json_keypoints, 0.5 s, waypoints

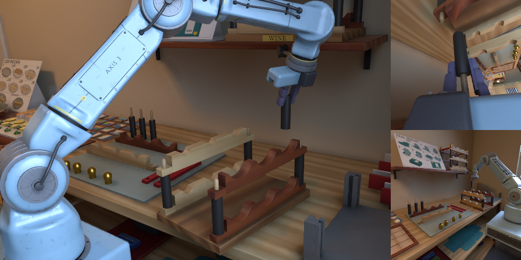R 608 -258 265, 14 34 -93, -92 40 1, 22. Camera -258 -655 492, 74 60 -30, 61 -79 -6
{"arm": {"points": [591.9, -299.1, 376.6, 627.7, -266.7, 264.7, 589.3, -250.1, 265.1]}}

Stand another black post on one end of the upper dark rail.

{"arm": {"points": [605.4, -331.5, 357.5, 631.9, -295.3, 245.8, 613.4, -287.0, 245.9]}}
